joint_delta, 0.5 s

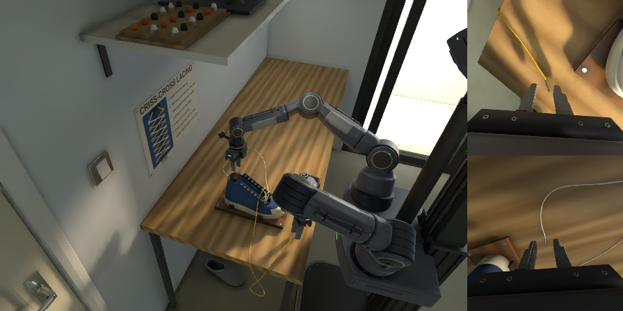R joints 12 66 30 53 -50 73 39, 644 -199 77, 0 1 -100, -31 -95 -1, 30. L joints -4 63 37 119 -76 69 125, 325 57 30, 3 29 -96, 43 -87 -25, 30. Torso joints 534. Base. Camera 363 818 1047, 21 -73 -65, -96 -28 0

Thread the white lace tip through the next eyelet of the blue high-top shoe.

R515521502529475464531494 L501465523505536515480500 T501 B500500500
